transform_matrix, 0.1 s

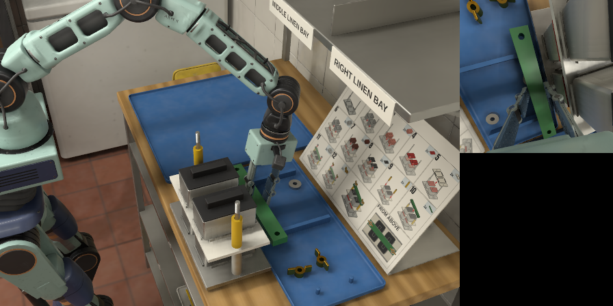R 515 -270 54, -18 0 -98, -98 1 18, 38. Base. Camera 102 -1122 970, 29 72 -64, 93 -37 0
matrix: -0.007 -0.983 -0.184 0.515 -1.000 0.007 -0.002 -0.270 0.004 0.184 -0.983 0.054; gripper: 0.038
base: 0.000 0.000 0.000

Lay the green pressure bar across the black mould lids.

matrix: -0.007 -0.999 -0.054 0.523 -1.000 0.007 -0.002 -0.274 0.002 0.054 -0.999 0.100; gripper: 0.028
